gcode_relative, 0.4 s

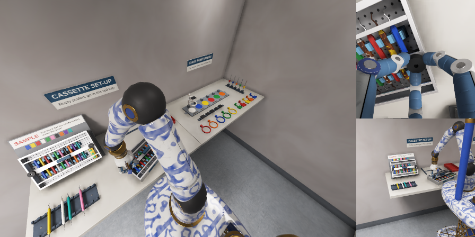R 397 130 63, 1 0 -100, 54 84 1, 21, tips 0 -17 147, 16 10 146, -17 9 147. Base. Camera 3 100 734, 55 -45 -71, -64 -77 0

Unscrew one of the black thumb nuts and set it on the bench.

G91 G1 X0.8 Y1.2 Z0.9 A-0.5 B-0.1 C48.4 S6.3
